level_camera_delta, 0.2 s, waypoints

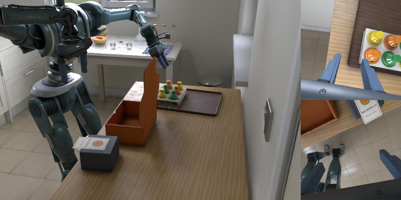R -277 397 1090, 0 100 0, -39 0 -92, 110. L 80 552 1653, 48 86 -17, -32 -1 -95, 40. Base. Camera 1536, 0 42 91, 100 1 0

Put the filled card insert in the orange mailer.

R491531494495499497500 L500500500500500500500 B500500500
